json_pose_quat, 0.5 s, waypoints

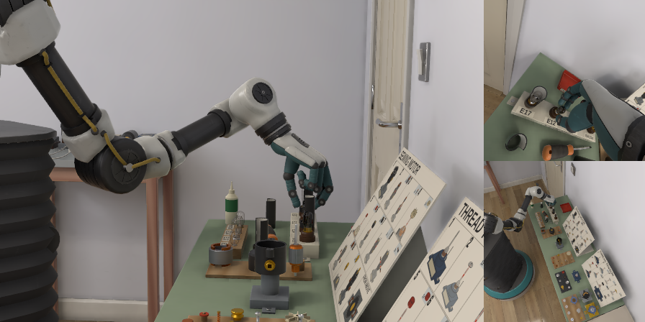R 591 -294 70, 0 1 -100, 59 -81 -1, 20, tips 15 29 125, 24 64 125, 6 65 125, -10 42 64, -22 40 58. Base. Camera -418 -1202 357, 67 73 -15, 74 -68 1
{"arm": {"position": [0.591, -0.294, 0.070], "rotation": [0.005, -0.951, -0.310, -0.002], "gripper": 0.020, "thumb": [0.015, 0.029, 0.125], "index": [0.024, 0.064, 0.125], "middle": [0.006, 0.065, 0.125], "ring": [-0.010, 0.042, 0.064], "little": [-0.022, 0.040, 0.058]}, "base": [0.000, 0.000, 0.000]}

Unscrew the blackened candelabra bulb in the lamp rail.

{"arm": {"position": [0.594, -0.293, 0.070], "rotation": [0.000, -0.990, 0.138, 0.003], "index": [0.024, 0.064, 0.126], "middle": [0.006, 0.064, 0.125], "ring": [-0.010, 0.041, 0.065], "little": [-0.021, 0.039, 0.059]}}
